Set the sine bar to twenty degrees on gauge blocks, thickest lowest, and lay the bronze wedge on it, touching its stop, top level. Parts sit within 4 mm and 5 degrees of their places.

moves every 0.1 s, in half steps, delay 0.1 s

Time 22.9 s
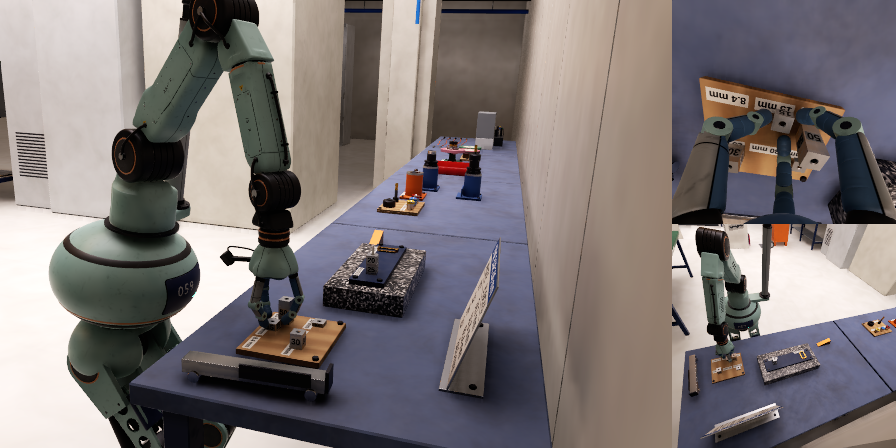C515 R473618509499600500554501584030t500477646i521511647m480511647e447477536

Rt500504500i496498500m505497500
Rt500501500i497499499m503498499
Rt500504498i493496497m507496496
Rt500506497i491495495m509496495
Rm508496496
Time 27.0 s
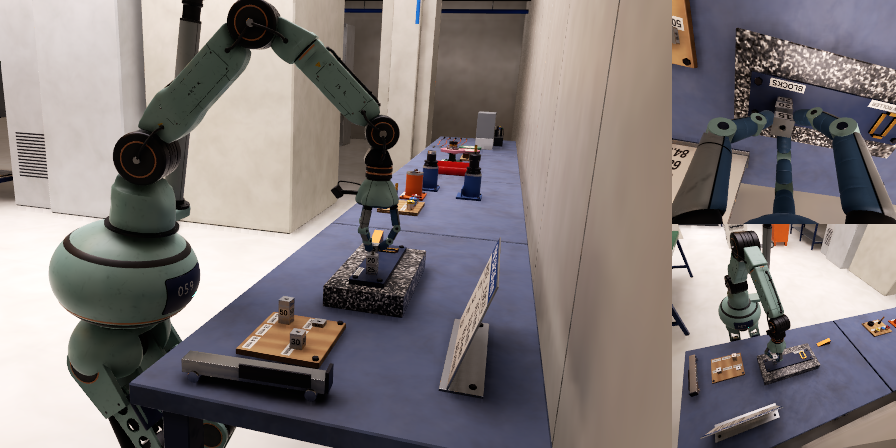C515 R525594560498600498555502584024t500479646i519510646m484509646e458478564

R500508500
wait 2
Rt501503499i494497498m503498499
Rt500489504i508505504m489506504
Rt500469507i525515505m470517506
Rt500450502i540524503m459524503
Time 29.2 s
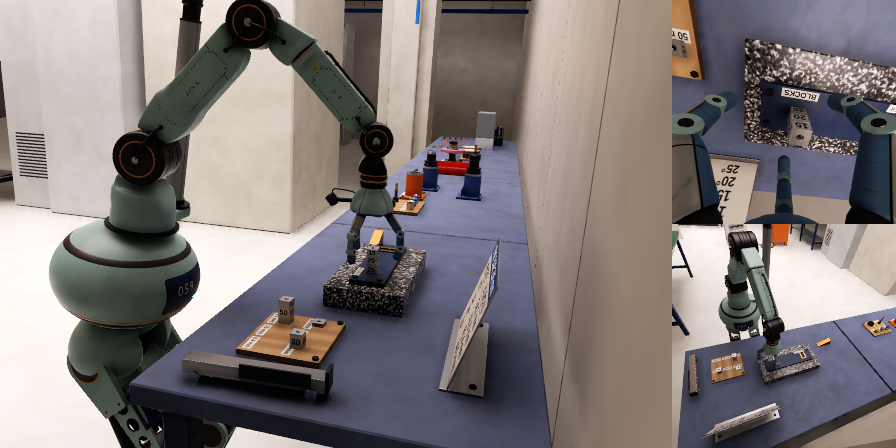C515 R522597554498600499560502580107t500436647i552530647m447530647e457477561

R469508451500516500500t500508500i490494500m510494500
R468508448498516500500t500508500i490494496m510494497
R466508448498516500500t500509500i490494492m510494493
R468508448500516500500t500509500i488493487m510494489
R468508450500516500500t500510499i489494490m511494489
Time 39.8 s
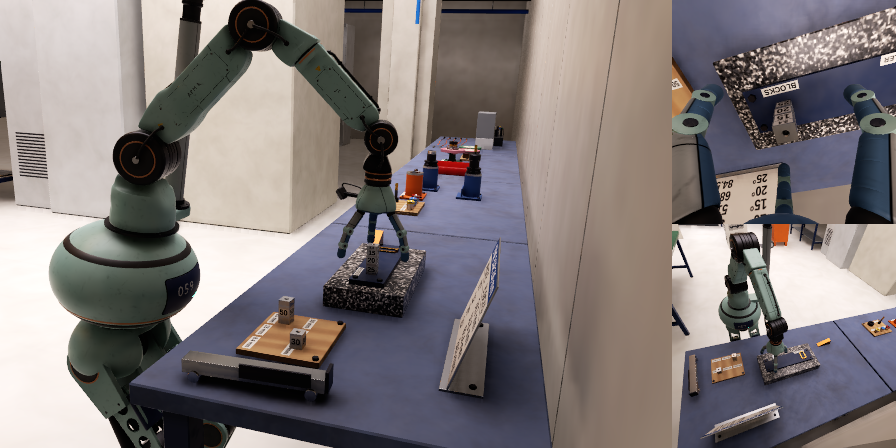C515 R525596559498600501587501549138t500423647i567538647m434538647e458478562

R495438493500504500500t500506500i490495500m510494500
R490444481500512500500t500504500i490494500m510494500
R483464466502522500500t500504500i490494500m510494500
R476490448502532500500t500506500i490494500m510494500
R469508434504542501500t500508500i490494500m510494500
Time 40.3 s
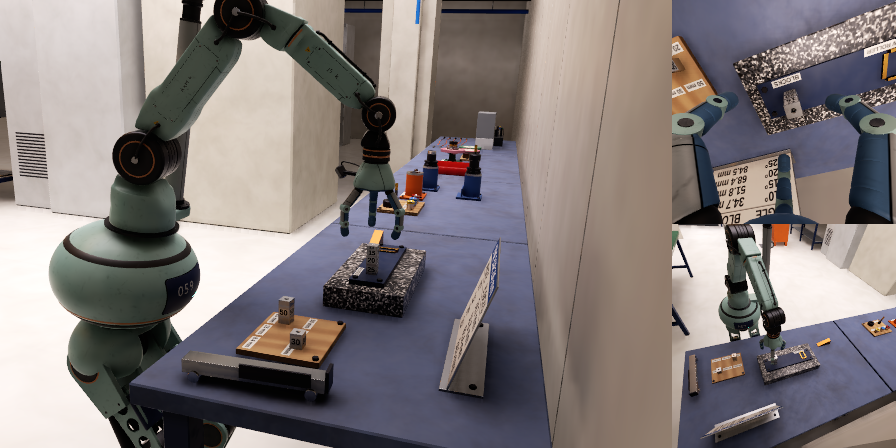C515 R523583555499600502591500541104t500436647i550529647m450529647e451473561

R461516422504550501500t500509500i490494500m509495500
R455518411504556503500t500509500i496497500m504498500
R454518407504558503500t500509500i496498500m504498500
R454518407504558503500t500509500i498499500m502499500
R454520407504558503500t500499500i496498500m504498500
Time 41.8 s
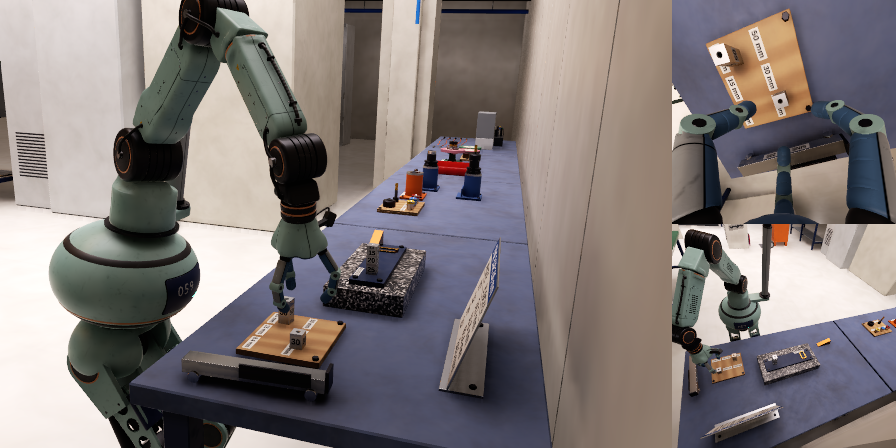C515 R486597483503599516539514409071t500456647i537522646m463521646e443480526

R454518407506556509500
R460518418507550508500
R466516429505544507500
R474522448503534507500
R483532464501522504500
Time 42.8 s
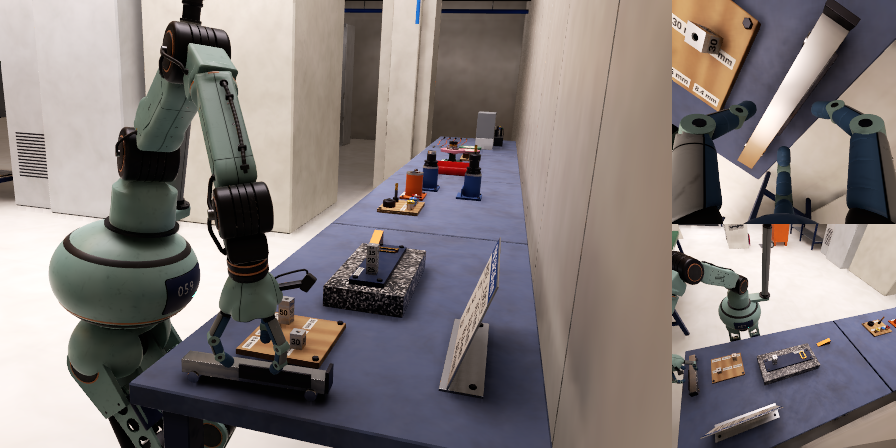C515 R472610455504598521479522405071t500456647i538522646m463521646e440496505

R498514502
R496528501498500502500
R498540500
R500544500t500505500i496498500m504498500
R500536500
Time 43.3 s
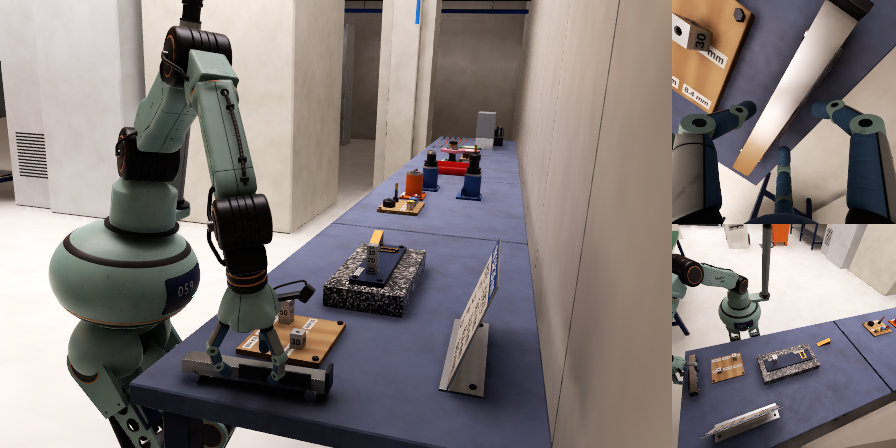C515 R472615455504598520479521405071t500456647i538522646m463521646e441499503

R500524500t500505500i496498500m504498500
Rt500505500i496498500m504498500
R500504500t500505500i496498500m504498500
Rt500501500i496498500m504498500
Rt500500499i496498500m504498500
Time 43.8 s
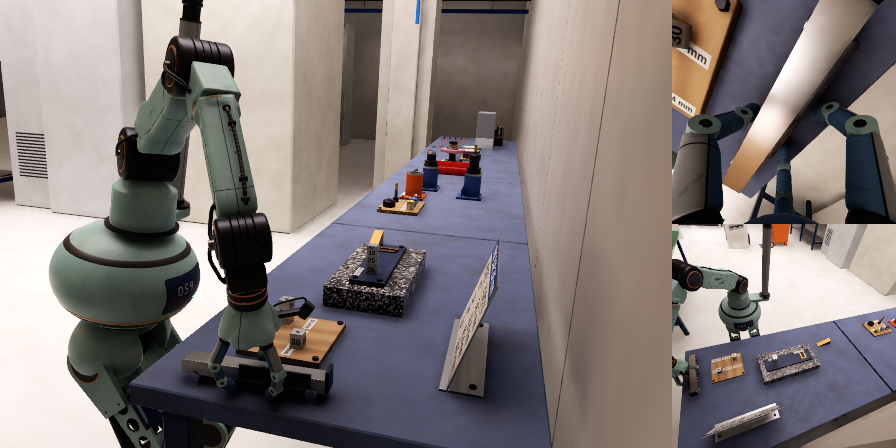C515 R472621455504598520479521404058t500462647i532519646m468519646e442502502

Ri496498500m504498500
Ri496498500m504498500
Rt500501500i496498500m504498500
Rt500500501i496497500m504498500
Rt500500501i496497500m503498500
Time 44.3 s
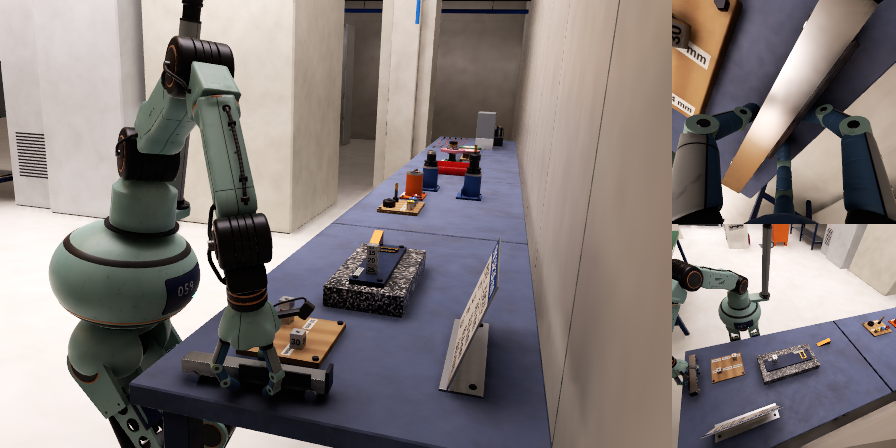C515 R472621455504598520479521404051t500461646i526516646m474516646e442502502

Rt500500499i496497500m503498500
Rt500500499i496498500m503498500
Ri496498500m503498500
Ri496498500m503498500
Ri496498500m503498500
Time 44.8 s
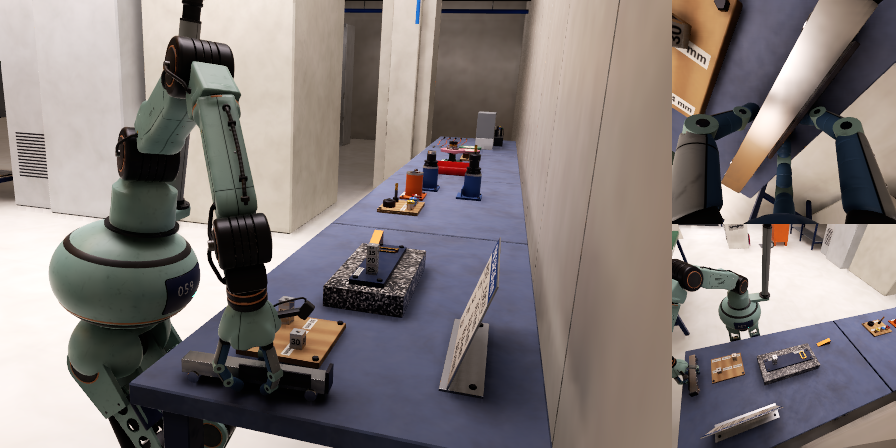C515 R472621455504598520479521404043t500461646i521512646m478513646e442502502

Ri496498500m503498500
Ri496498500m501499500
Ri496498500m499501500
Ri496497500
Ri496497500
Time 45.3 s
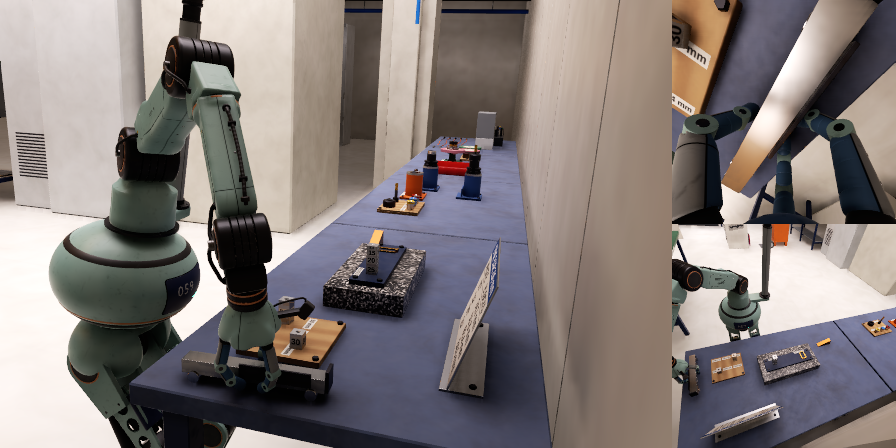C515 R472621455504598520479521404037t500461646i515509647m481511646e442502502

Ri496497500
Ri495497499
Ri495496499
Ri495496499
Ri495496499
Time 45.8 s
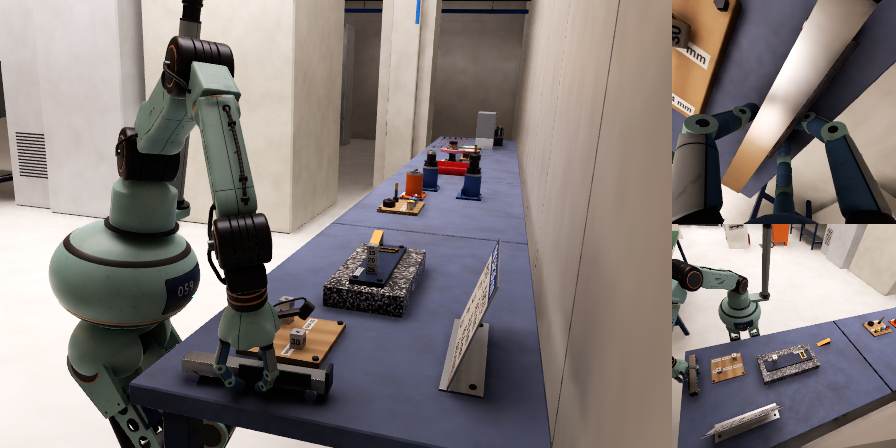C515 R472621455504598520479521404035t500461646i511508647m480512646e442502502

Ri495495499
Ri494495499
Rt500504499i494494496m504497498
Rt500514496i483488487m516490492
Rt500523493i474482478m525485485
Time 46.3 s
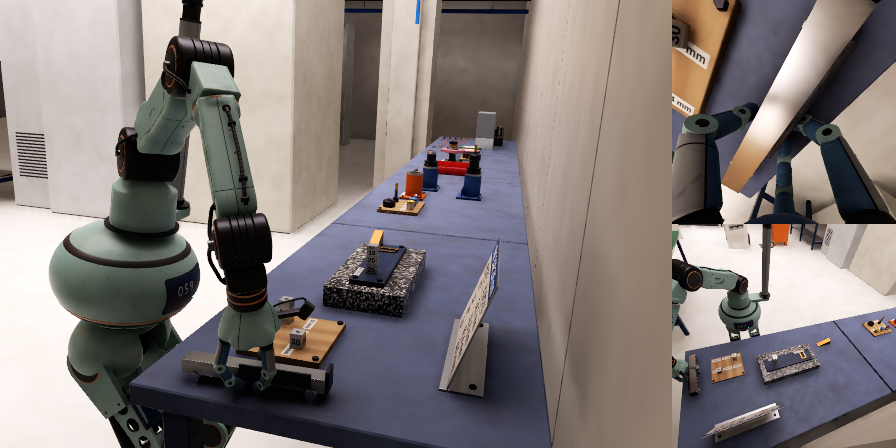C515 R472621455504598520479521404032t500461646i507507648m480512646e442502502

Rt500525492i474481476m524486484
R500496502t500525492i477481478
R500496502500500500500t500525491m520487486
hold
hold
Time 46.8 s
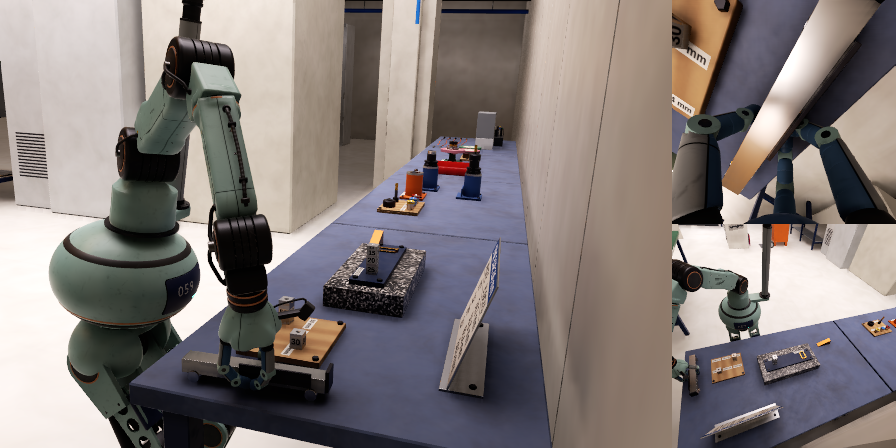C515 R472622455504598521479521405021t500464646i500507644m490508642e442502501

R498482502
R501464504
R510446519498494500500
R519436537496488501500
R528428559494480501500
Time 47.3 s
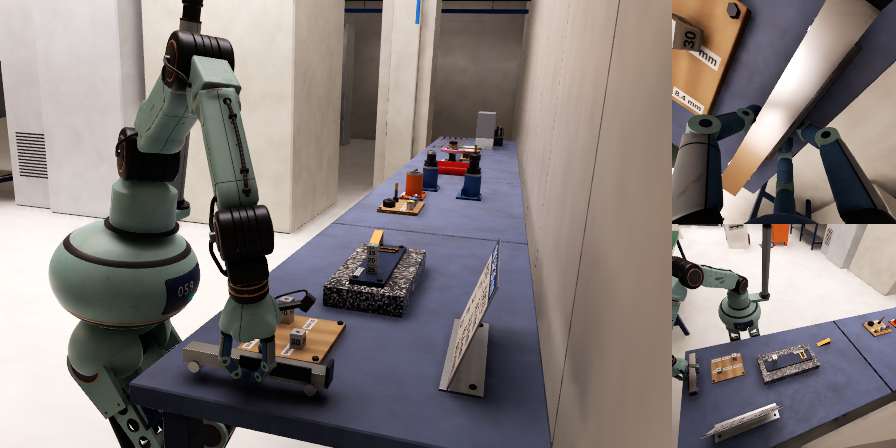C515 R472617457503598520481520404021t500465646i500508644m490508643e442498504

R539436578494474501500
R543444589493472503500
R546448593491470504500
R546446591493470505500i478480478
R544448591495470503500m520487485
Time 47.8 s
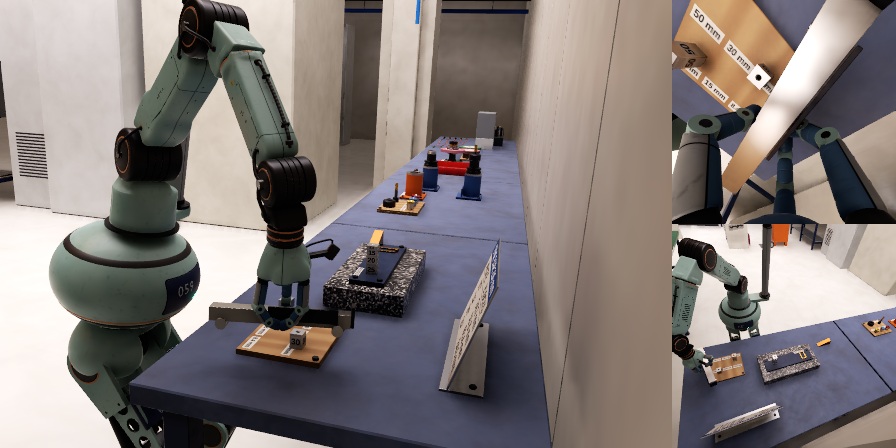C515 R483603477497599512503512401021t500464646i500507644m490508643e445483522

R544448591495470503500
R544448591495470505500
R544448591494470507500
R544448591496470507500
R546448591496470507500
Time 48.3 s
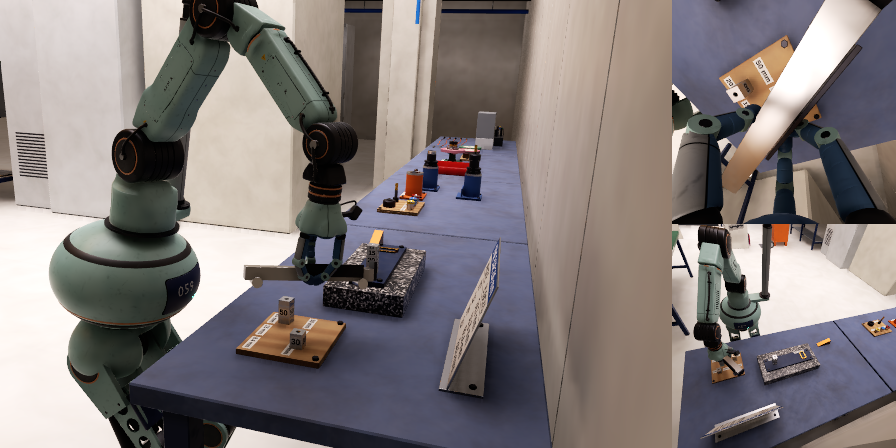C515 R495592501491600502531505405021t500464646i500507644m490507643e446474540

R546448591496470507500
R544448591496470507500
R544448591498470508500
R544448593498470510500
R544450591498472510500
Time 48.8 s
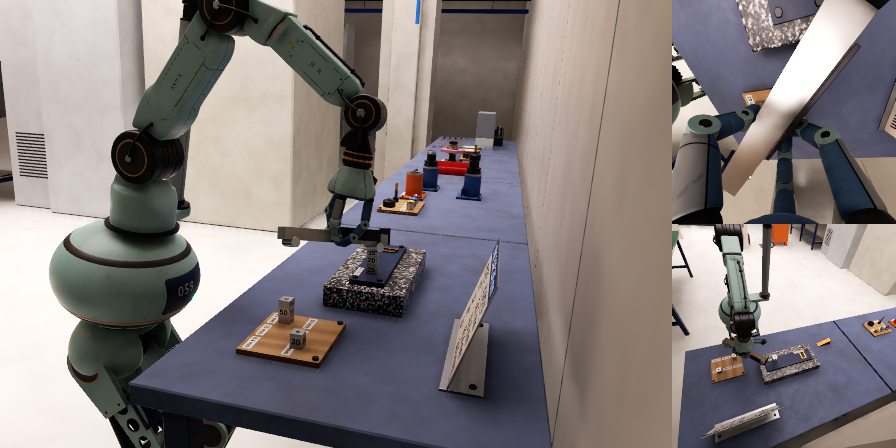C515 R508580526485599493556503417021t500464646i500507644m490507643e447471553

R544448591498472510500
R546448593498470512500
R544450591499470512500
R544450591499472512500
R544448591499472514500
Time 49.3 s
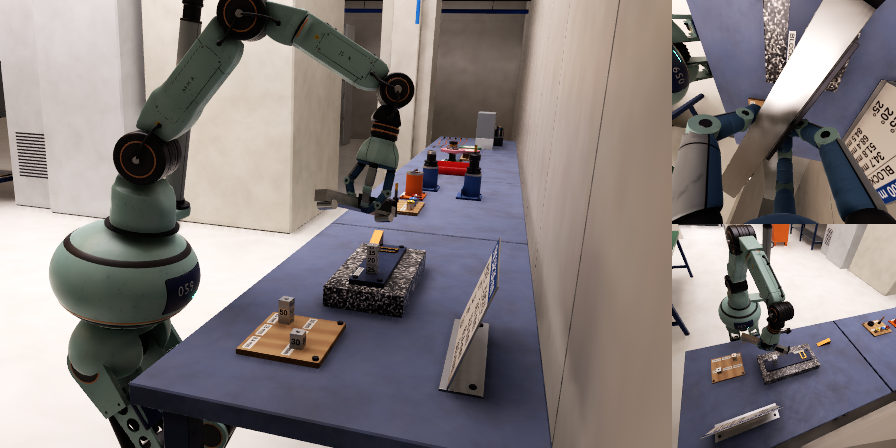C515 R520569550478596485576507436021t500464646i500507644m490507643e453474564

R544452591499472514500
R544464591501472515500
R543478587501472515500
R535500569500478510500
R523520548500486508500
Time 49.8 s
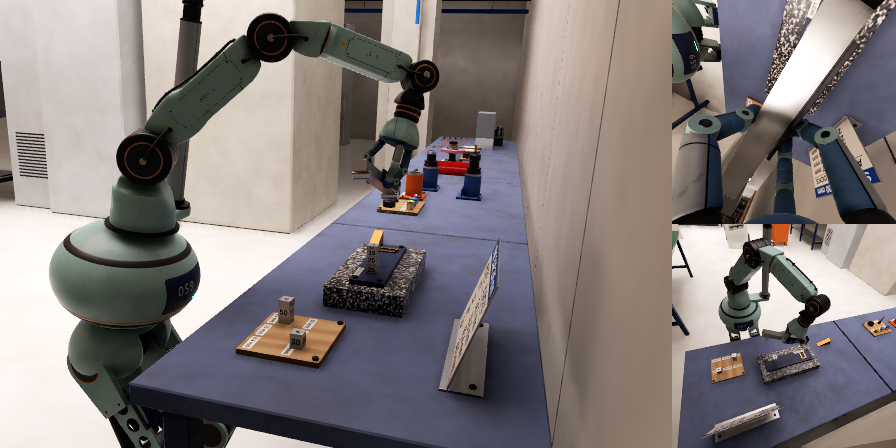C515 R532560574471593476589517458021t500464646i500507644m490507643e465485576

R514534530501490506500
R508542518501494504500
R506546511502496502500
R502546509
R501546506
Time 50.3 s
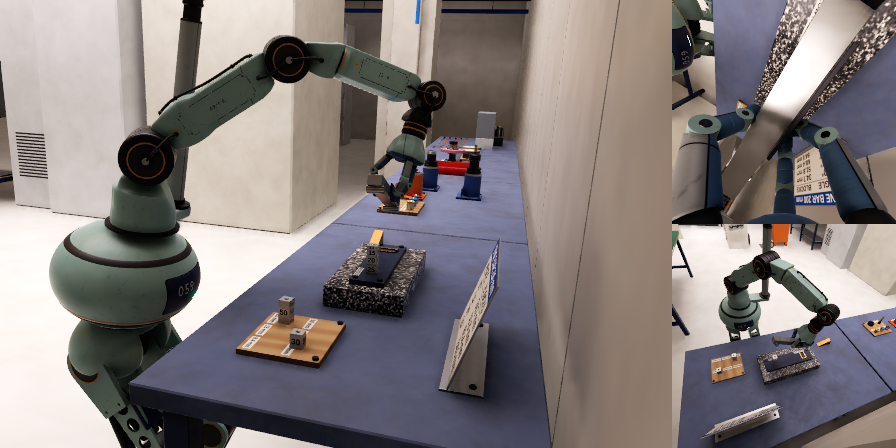C515 R536572582469591473592521466021t500464646i500507644m490507643e472494581

R499546504
R500544500
R500540500
R498534500
R498526502
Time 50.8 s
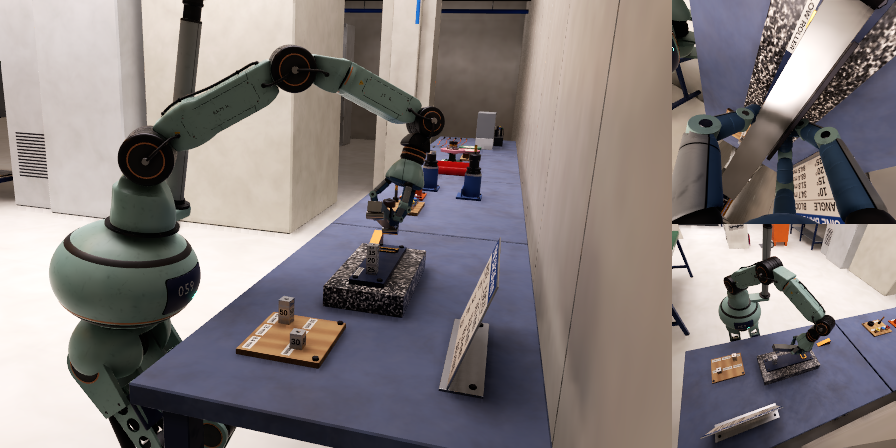C515 R537587583470591473592521466021t500464646i500507644m490507643e476499582

R500510500
R500496500
hold
hold
R498492502505500503500
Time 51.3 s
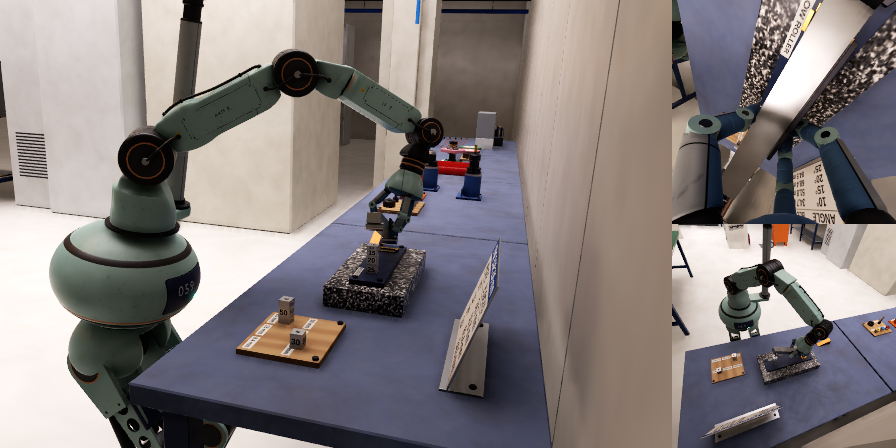C515 R537592583470592474592520466021t500464646i500507644m490507643e477501582

R500498502509500504500
R500502502511500504500
R500506500509500504500
R500508502505500503500
R500510502
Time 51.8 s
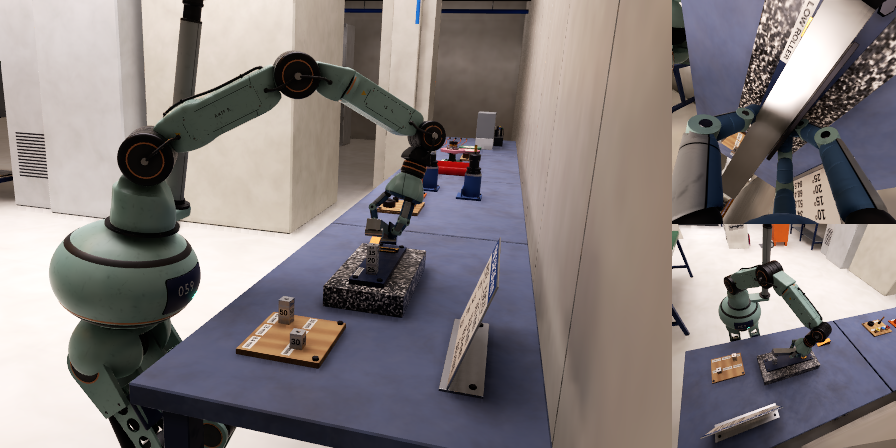C515 R536594583468592480591525468021t500464646i500507644m490507643e478502581

R500508502
R498506500
R498502500
R500498502502500502500
R500498502
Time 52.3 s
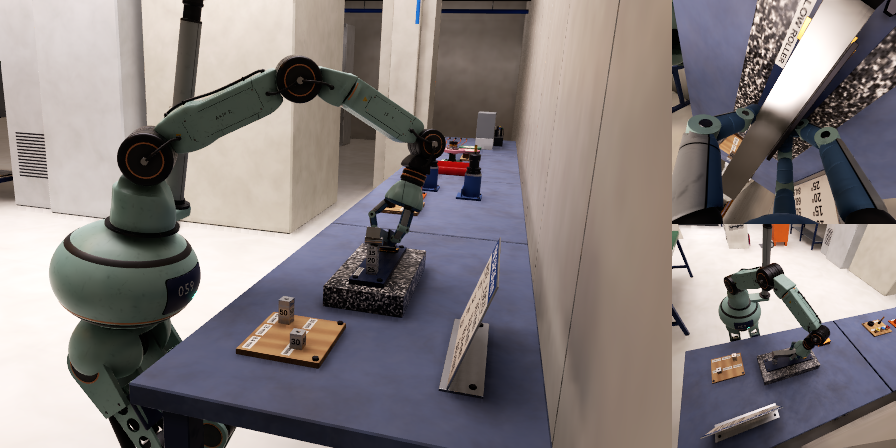C515 R536598583467592480591525468021t500464646i500507644m490507643e479504581

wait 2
R498504500t500522493i482485483m516490489
Rt500510497i502498496m499499498
R500500500t500496500i528512503m479511504
R500500500t500491500i533515503m471515504
R500498500t500489501i537517503m472515504
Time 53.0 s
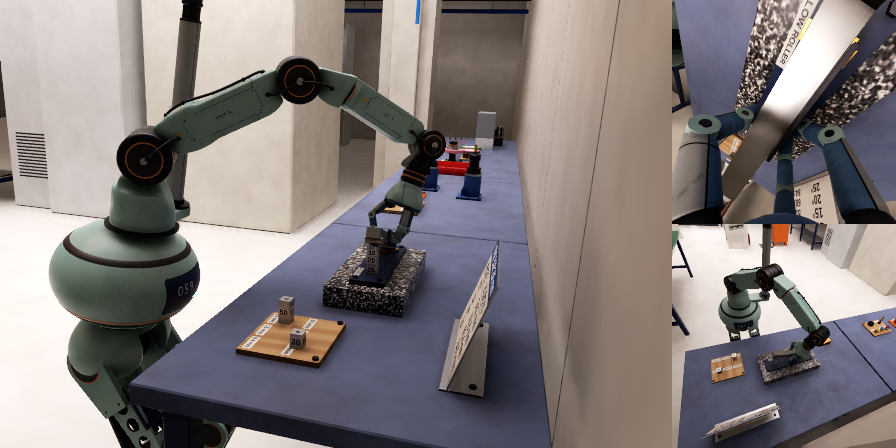C515 R536599583467592481591526468027t500463646i505510643m486509643e479505581

R500498500t500493501i522509500m485508501
Rt500498500i511503500m495503500
R500498500i503499500
R501486504i500499500
R502470511
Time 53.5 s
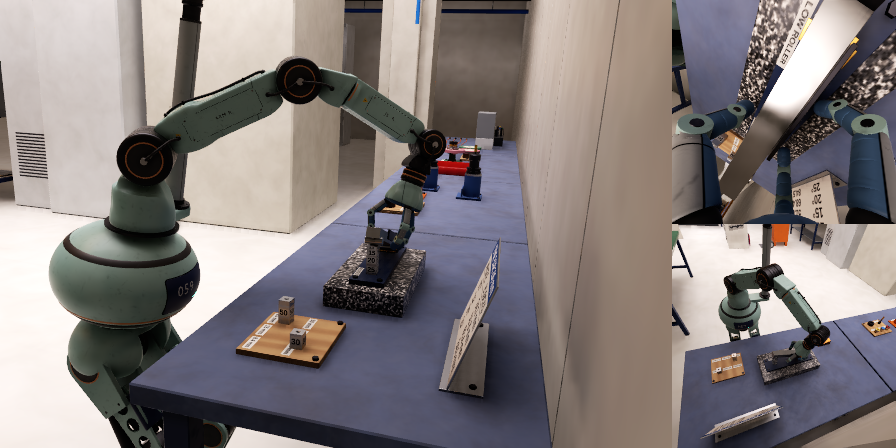C515 R536598583467592481591526468076t500454646i540523647m461523647e479505581

R505448524
R506432538502500498500t500505500i496498500m504497500
R505440554505500495500
R503462566510500492500t500505500i496498500m504498500
R501492582515500489500t500505500i496497500m505498500
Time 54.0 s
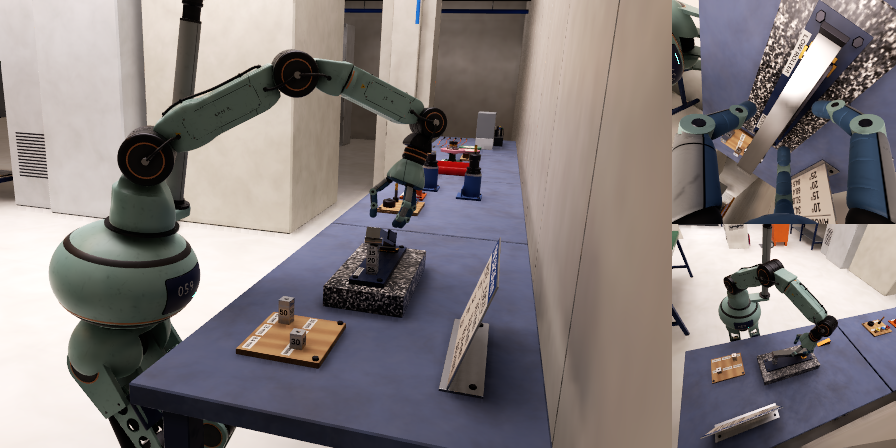C515 R537585592468593483591525468069t500458646i537522647m463521647e476501583

R500516590517502487500t500505500i496497500m504498500
R498530596517502485500t500502500
R498534598520502484500t500509498i488493497m512493497
R498534598520502484500t500504500i495497499m505497499
R498534596520500484500t500499500i501501500m499501500
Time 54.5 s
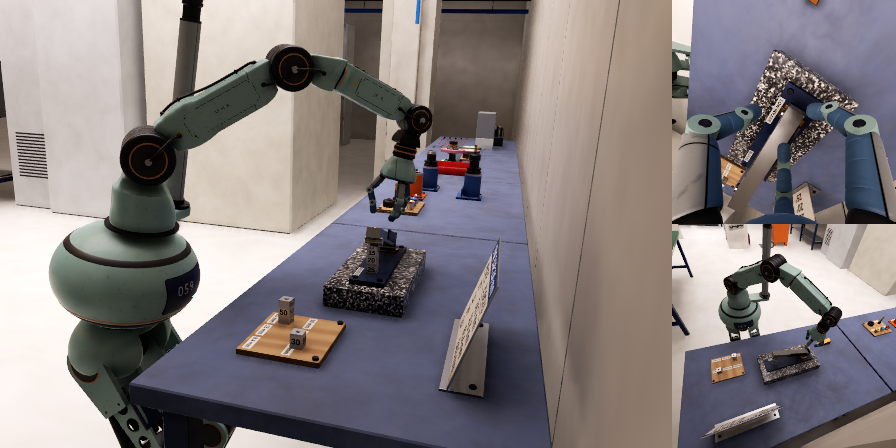C515 R538589616480598497594518471055t500464646i531517646m470518646e473498591

R498536596520500484500t500496501
R498534596520502484500
R498534596520502484500
R498536596522500484500
R499536594520500484500
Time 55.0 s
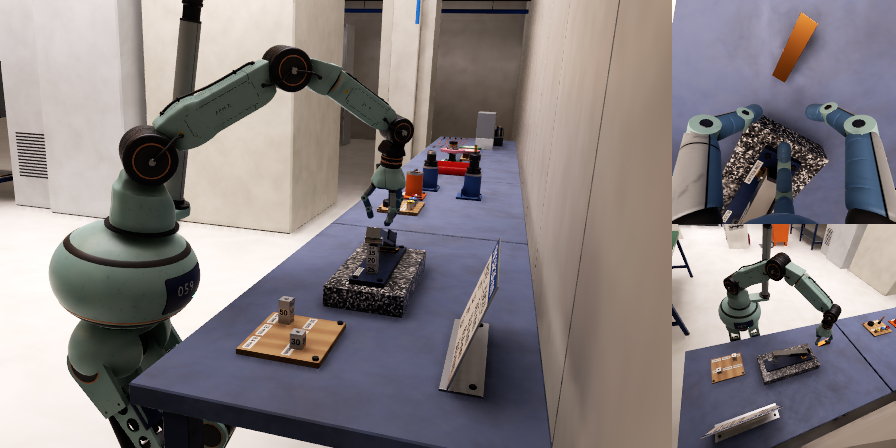C515 R538598643495599514596509472056t500464646i532518646m469518646e471499598

R498536587517502485500
R497542571515502487500
R500548549512500490500
R501544525
R500536508
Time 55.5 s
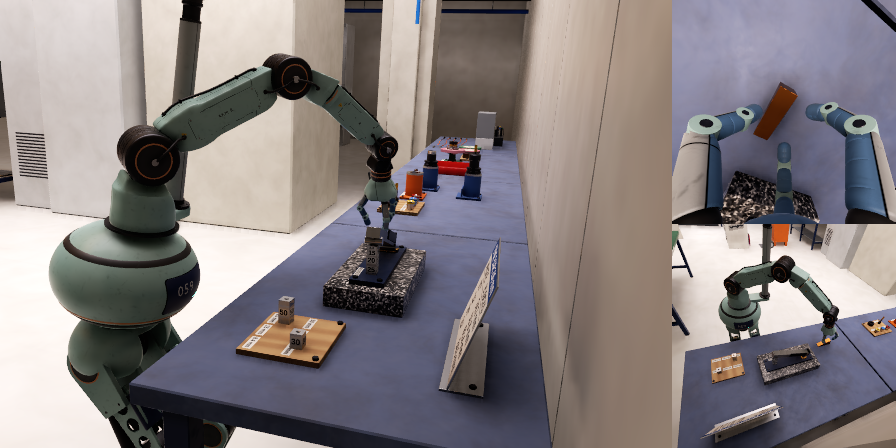C515 R538609664506596528596502473056t500464646i532518646m469518646e471504606

R500518502
R500506500
hold
hold
R503506496
R505514495502500498500
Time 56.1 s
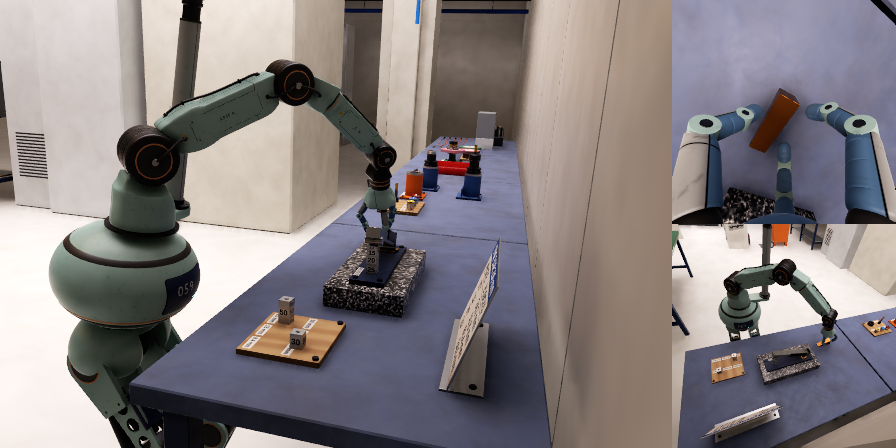C515 R538614665507595529596501473056t500464646i532518646m469518646e472507607

R505522497
R502524498t500505500i496498500m504498500
R502520500
R500516500t500505500m504497500
Rt500499500i497498500m503497500
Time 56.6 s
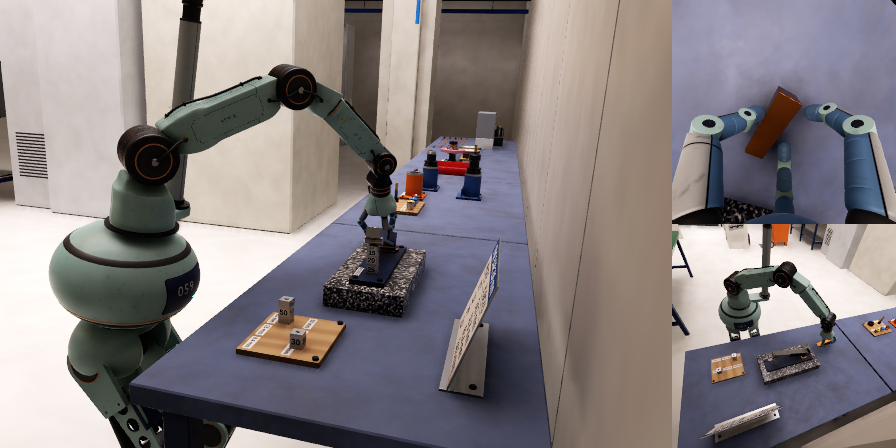C515 R539619665508595530596501473051t500467646i529517646m471517646e473510607

Rt500499500i497498500m503498500
Ri497498500m504498500
Ri497498500m504498500
Ri497498500m504498500
Ri497498500m504498500
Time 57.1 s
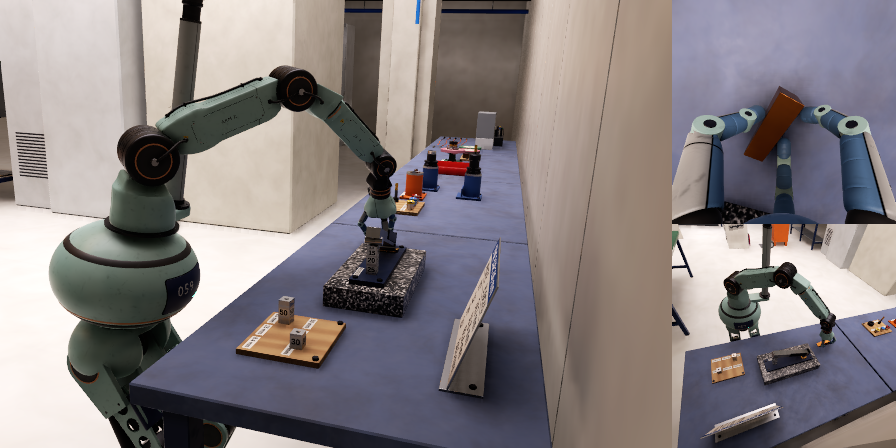C515 R539620665508595530596501473043t500467647i525514646m476514646e474510607

Ri497498500m504498500
Ri497498500m504498500
Ri497498500m504498500
Ri501501500m504498500
Rm504498500
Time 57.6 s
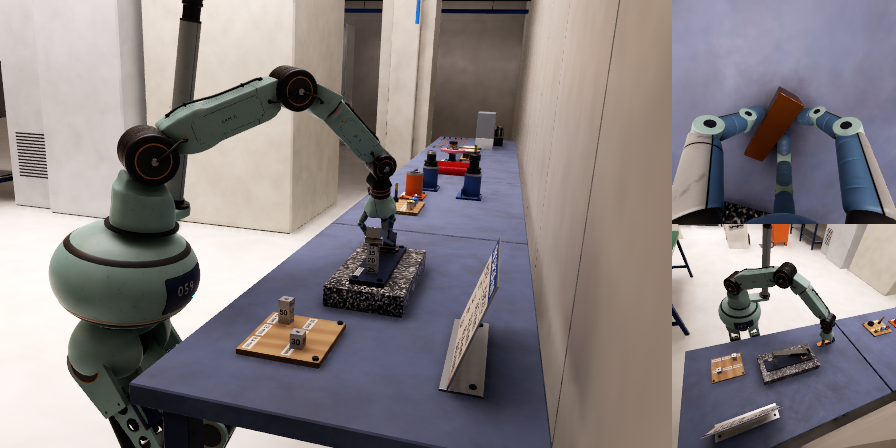C515 R539620665508595530596501473036t500467647i521512646m482511646e474510607

Rm504497500
Rm504497500
Rt500505499i495497499m505496498
Rt500516494i481489491m518489488
Rt500526489i470483482m528483478
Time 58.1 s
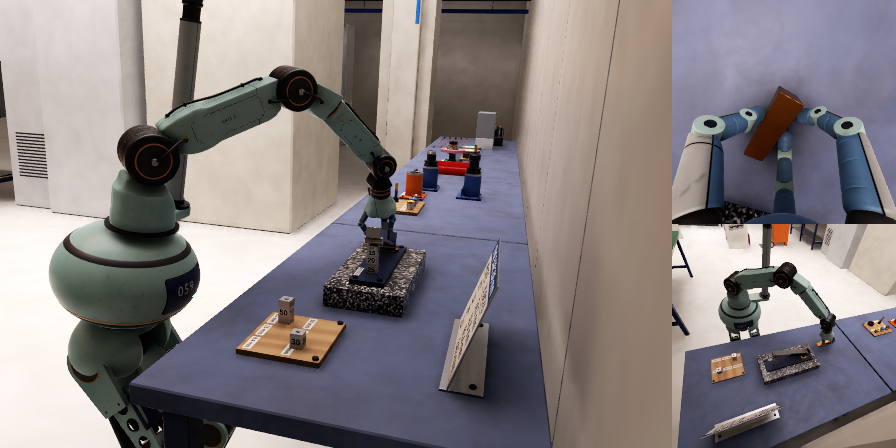C515 R539620665508595530596501473031t500468646i520511646m487509646e474510607

Rt500528487i473484480m527481476
Rt500530486i483485487m518481483
Ri481485484m517480484
hold
Rm516479484
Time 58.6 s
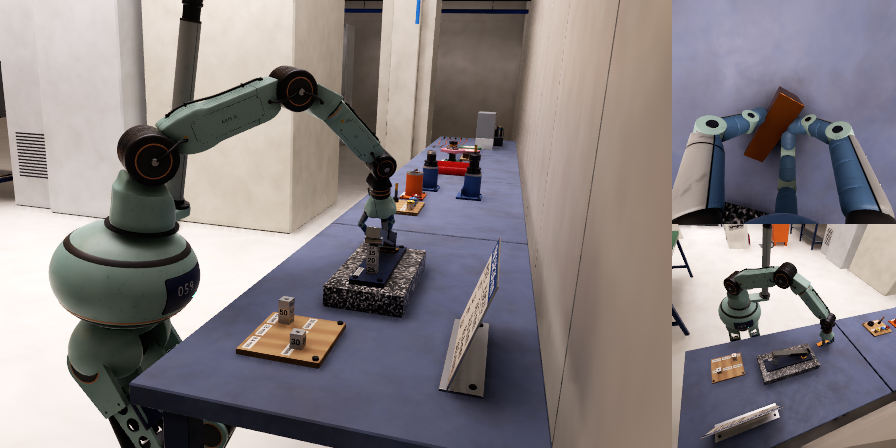C515 R539620665508595530596501473017t500471646i507509641m497508642e474511607

hold
hold
Rt500528486m521481479
hold
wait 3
R498484498
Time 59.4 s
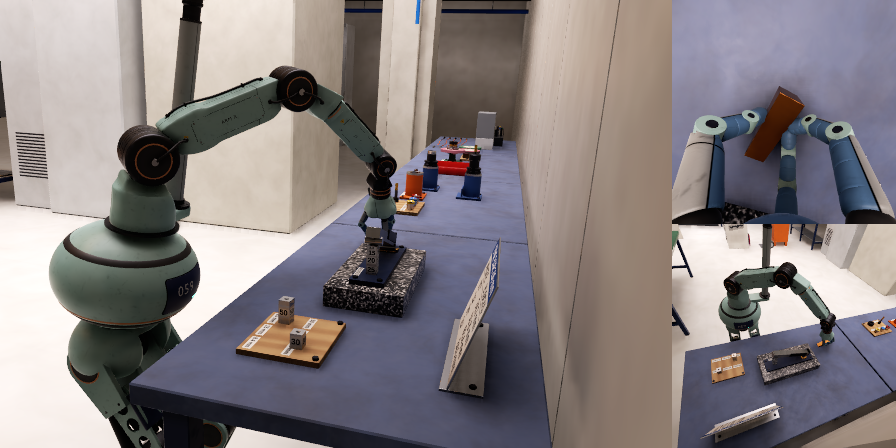C515 R539620665508595530596501473017t500471645i508509641m497509642e474511607

R499468496498500500500
R502448482496500501500
R500436461493500503500
R503432437491500502500
R502438421489500504500
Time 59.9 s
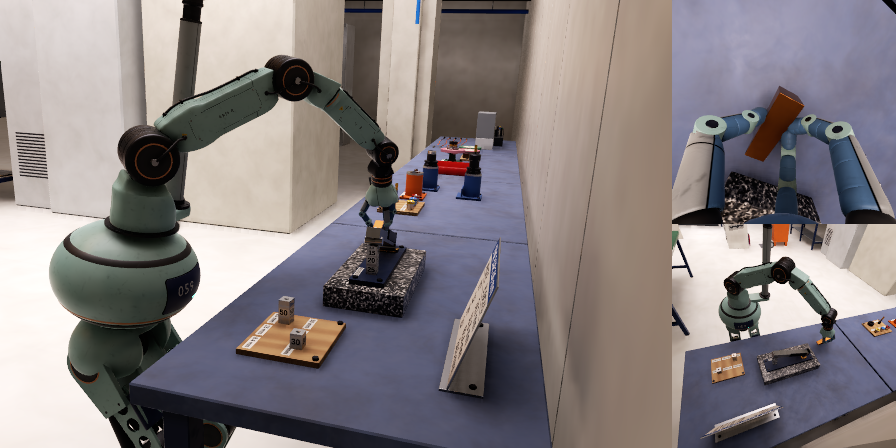C515 R539609659507596526596500473017t500471645i508509641m497508642e471504605

R504444415487500503500
R504444415485500505500
R504444415485500505500
R504444415485498505500
R504444413485498505500
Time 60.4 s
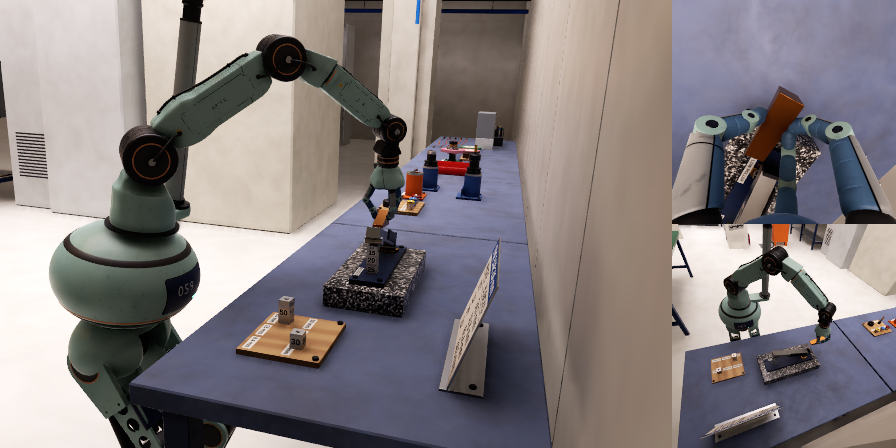C515 R540595636504599514596500473017t500471645i508509641m497509642e468493595

R502444415485500503500
R502444413485500503500
R504448415487500505500
R503460425487500505500
R503476437489500504500
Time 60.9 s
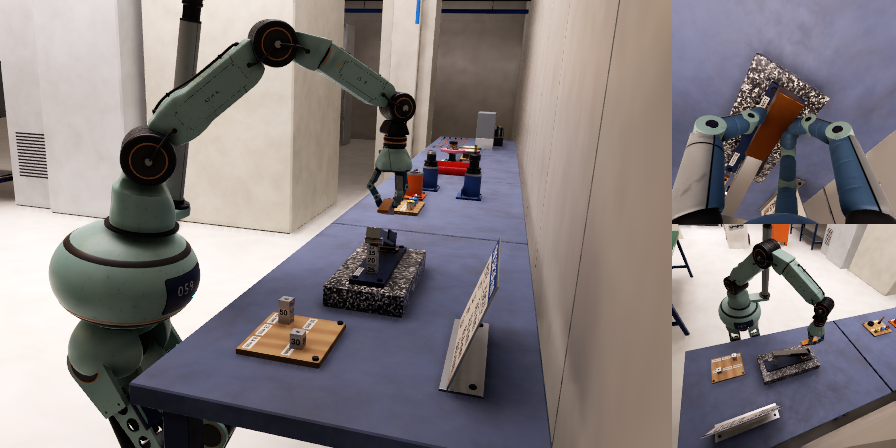C515 R540581613500600502596500473017t500471645i508509641m497509642e464486586

R501502455491500502500
R500526471
R501534488
R501528496498498502500
R498514498
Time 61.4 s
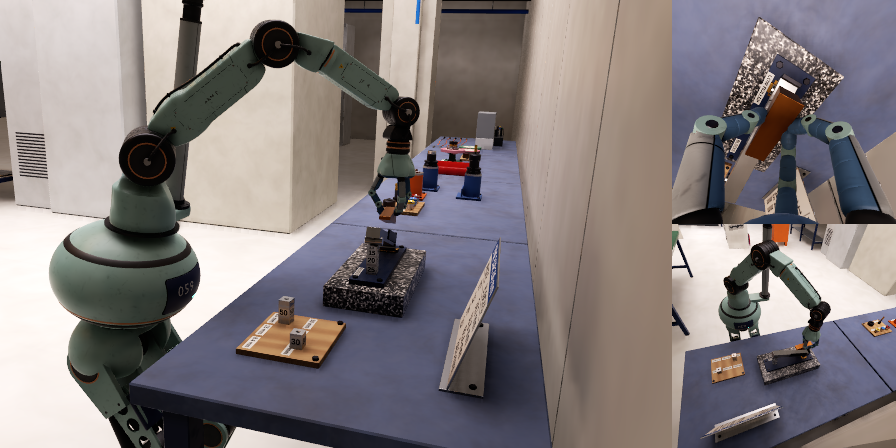C515 R540585604499600497596500473017t500471645i508509641m497509642e465486583

hold
hold
hold
R503502505500504500500
R505508507498504502500
R505514507497504504500
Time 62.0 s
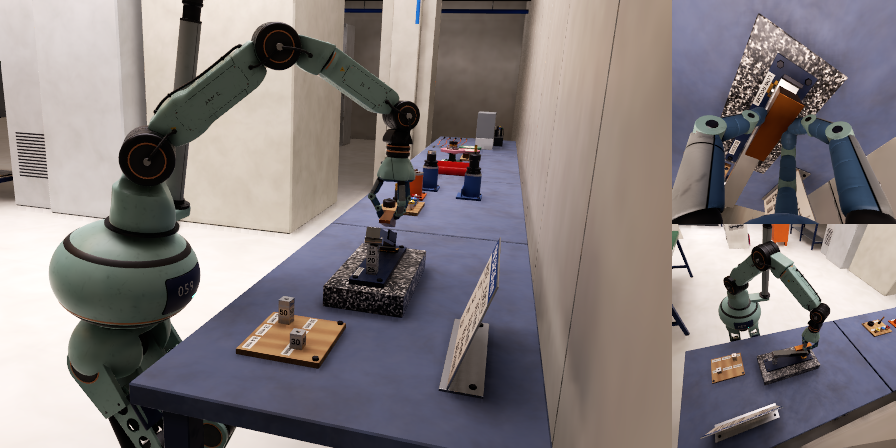C515 R541587604498600496596501473017t500471645i508509641m497509642e466487583

R502516502
R498516498
R497512493
R499510496
R500508500
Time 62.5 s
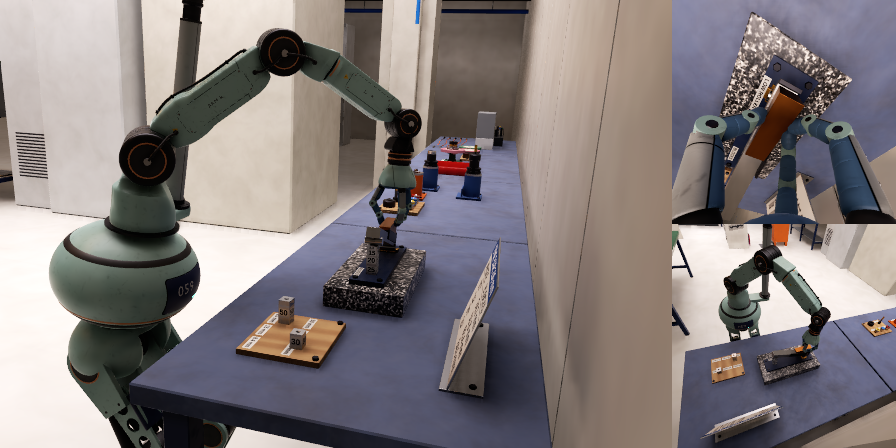C515 R541592604497600495596502471017t500471645i508509641m497509642e469490584

R501506504
R499502504
R499500504t500528487m520480480
hold
hold
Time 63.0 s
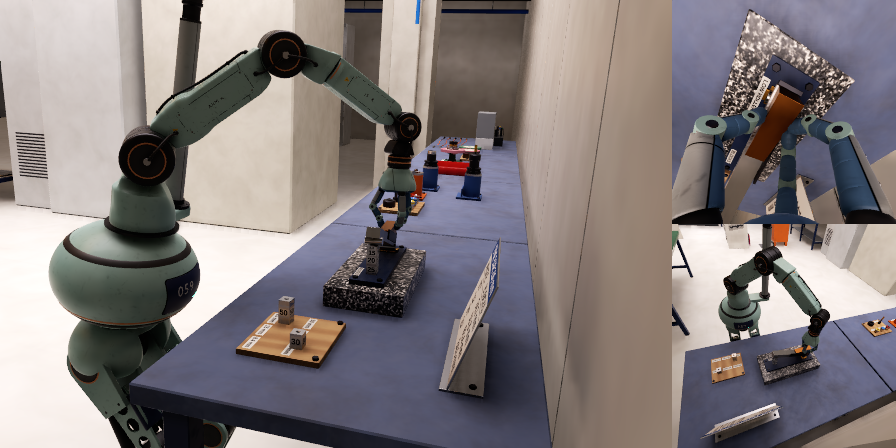C515 R541594604497600495596501471017t500471646i508509641m497509642e469491585

R500502502t500515495i490492493m511490491
Rt500500499i499500500m501500500
R500500502t500498500i502501500m498501500
R498498500t500496500i503502500m497502500
Rt500490501i514506502m485507502
Rt500486501i520509504m472512503
Rt500492500i519508504m473509503
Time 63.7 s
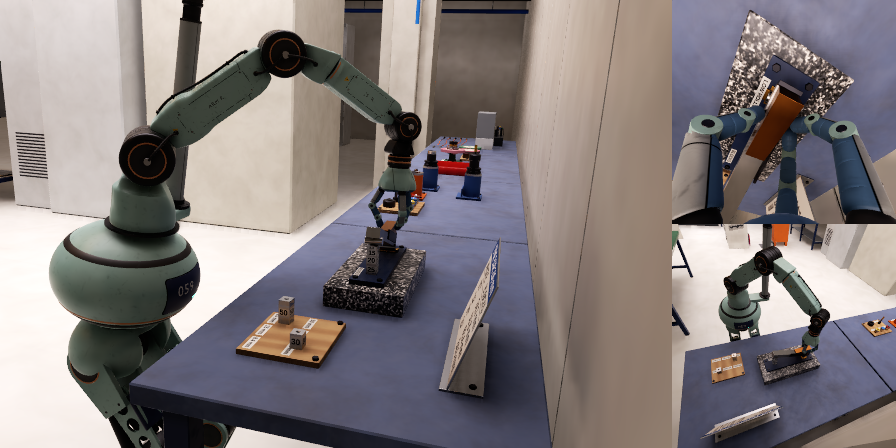C515 R541594604497600495596502471028t500465646i512512642m492512643e469491585

R500498500t500501500i513505503m484504502
R500488500t500505500
R502474502
R500452502500500498500i502500500
R498434502501500496500
